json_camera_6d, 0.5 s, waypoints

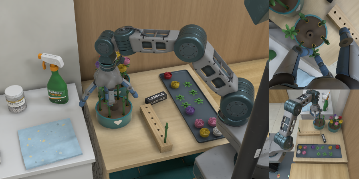R -100 41 1395, -2 77 63, 25 62 -75, 14, tips 0 -17 156, 107 0 151, 0 15 156, -107 0 151. Base. Camera 1059, 2 -78 -63
{"arm": {"position": [-0.100, 0.041, 1.395], "rotation": [0.967, -0.149, 0.207, 0.254, 0.615, -0.746], "gripper": 0.014, "thumb": [0.000, -0.017, 0.156], "index": [0.107, 0.000, 0.151], "middle": [0.000, 0.015, 0.156], "ring": [-0.107, 0.000, 0.151]}, "base": [0.000, 0.000, 0.000]}

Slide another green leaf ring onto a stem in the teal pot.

{"arm": {"position": [-0.100, 0.041, 1.395], "rotation": [0.967, -0.149, 0.207, 0.254, 0.615, -0.746], "gripper": 0.019, "thumb": [0.000, -0.020, 0.157], "index": [0.107, 0.000, 0.151], "middle": [0.000, 0.019, 0.156], "ring": [-0.107, 0.000, 0.151]}, "base": [0.000, 0.000, 0.000]}
